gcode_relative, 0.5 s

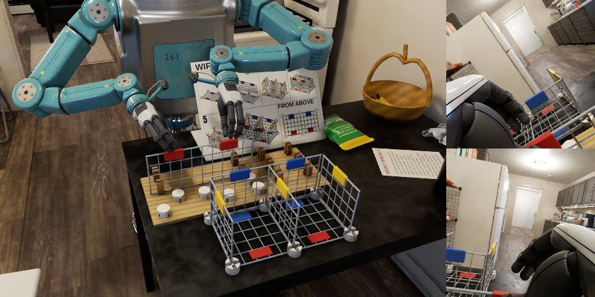R 498 -133 158, 56 46 -69, 83 -32 46, 30, tips 15 24 124, 21 69 125, 4 70 125. L 497 21 161, 40 -16 -90, -92 -6 -40, 30, tips 15 -24 124, 21 -69 125, 4 -70 125. Camera 1319 -299 681, -79 29 -54, 34 94 0

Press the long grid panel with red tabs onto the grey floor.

T1 G91 G1 X-0.9 Y1.0 Z-7.2 A0.0 B0.0 C0.0 S22.3
T1 M100 (thumb) -0.1 4.1 0.3
T1 M100 (index) -0.1 -3.9 0.1
T1 M100 (middle) 0.4 -3.7 0.0
T2 G91 G1 X0.7 Y-1.4 Z-8.6 A0.0 B0.0 C0.0 S21.1
T2 M100 (thumb) 0.1 -5.6 0.0
T2 M100 (index) 0.0 3.9 0.0
T2 M100 (middle) -0.1 5.1 0.3
